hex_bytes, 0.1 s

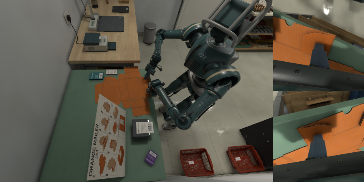R 130 878 715, -35 89 -29, 20 -23 -95, 0. L 161 882 551, -5 97 23, 20 24 -95, 0. Base. Camera 901, 4 84 54, 100 -5 0

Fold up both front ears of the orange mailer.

800800800800800800FFF800800800800800800FCC800800800
